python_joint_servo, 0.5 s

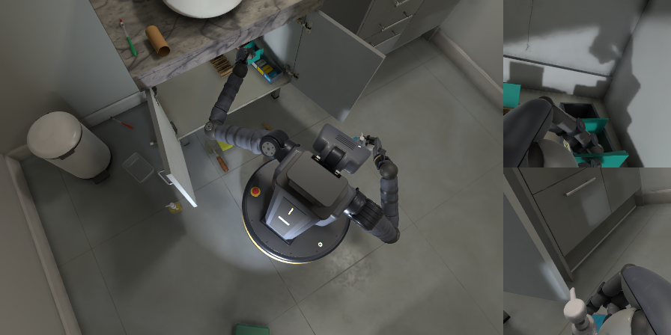R joints 17 35 -22 138 47 -66 71, 425 -43 348, -3 82 -57, 100 3 0, 10, tips 15 28 124, 15 63 125, 6 45 63, -10 43 56, -22 42 51. L joints -34 60 51 101 44 -47 92, 469 677 374, 81 -15 -57, -19 -98 -1, 0, tips 15 -39 124, 24 -52 126, 7 -53 125, -10 -42 56, -22 -42 51. Torso joints 24. Base. Camera -375 -5 1621, 26 20 -94, 64 -76 1
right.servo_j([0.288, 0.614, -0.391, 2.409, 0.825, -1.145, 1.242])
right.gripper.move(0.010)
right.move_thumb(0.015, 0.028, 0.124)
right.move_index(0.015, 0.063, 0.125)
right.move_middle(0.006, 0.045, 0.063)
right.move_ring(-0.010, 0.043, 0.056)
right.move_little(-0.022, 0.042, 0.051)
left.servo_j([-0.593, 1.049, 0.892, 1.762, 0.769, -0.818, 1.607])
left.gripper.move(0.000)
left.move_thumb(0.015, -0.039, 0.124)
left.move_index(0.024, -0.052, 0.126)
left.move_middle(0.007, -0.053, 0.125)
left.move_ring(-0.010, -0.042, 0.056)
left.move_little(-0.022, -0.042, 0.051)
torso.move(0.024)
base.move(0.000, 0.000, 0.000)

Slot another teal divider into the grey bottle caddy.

right.servo_j([0.292, 0.615, -0.389, 2.411, 0.829, -1.148, 1.245])
right.gripper.move(0.000)
right.move_thumb(0.016, 0.040, 0.121)
right.move_index(0.017, 0.050, 0.122)
right.move_ring(-0.011, 0.043, 0.057)
right.move_little(-0.021, 0.042, 0.051)
left.servo_j([-0.441, 1.186, 0.590, 1.748, 0.544, -0.845, 1.963])
left.move_thumb(0.017, -0.056, 0.118)
left.move_index(0.022, -0.043, 0.122)
left.move_middle(0.005, -0.045, 0.121)
left.move_ring(-0.011, -0.042, 0.056)
left.move_little(-0.022, -0.041, 0.051)
torso.move(0.023)
